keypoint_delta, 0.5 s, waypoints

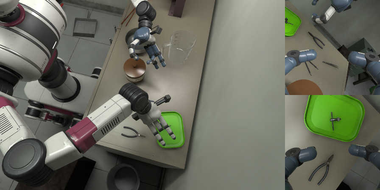R 63 771 179, 38 92 -9, 41 -25 -88, 45, tips 0 -32 128, 23 103 129, 0 31 131, -23 103 129. L 4 703 408, -7 17 -98, -78 -62 -6, 45, tips 0 32 129, 23 -102 129, 0 -30 131, -23 -102 129. Camera 905, 0 94 35, 100 0 0

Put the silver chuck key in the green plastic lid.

done
